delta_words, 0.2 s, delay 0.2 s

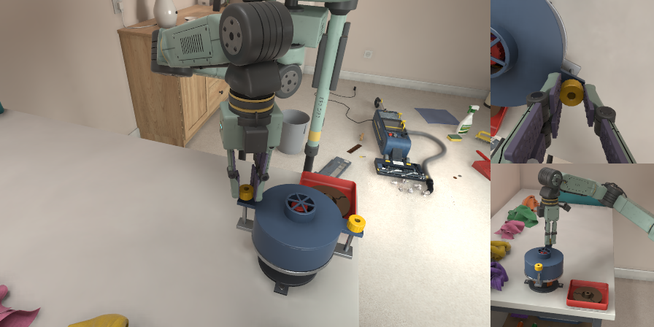R 16 329 380, 0 100 0, -98 0 -19, 23. Base. Camera 489, 3 59 80, 100 -4 0

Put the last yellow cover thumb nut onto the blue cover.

R down 8 tipaway 0 close 5 B500500500
